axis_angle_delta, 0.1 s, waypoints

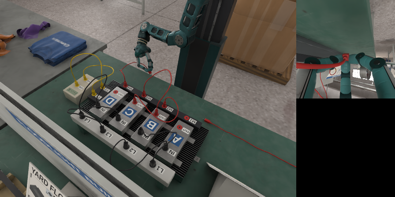R 174 -189 76, 40 70 -59, -70 65 30, 2, tips 0 -13 150, 12 7 150, -1 1 150. Base. Camera 902 279 769, -57 -36 -74, -56 83 3

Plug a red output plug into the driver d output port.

position: 2.5 1.7 7.3; rotation: -0.89 -0.26 0.38 17.1; gripper: 2.5; thumb: 0.1 2.5 -1.7; index: -3.1 -2.1 -2.9; middle: 2.4 -1.4 -2.2
base: 0.0 0.0 0.0
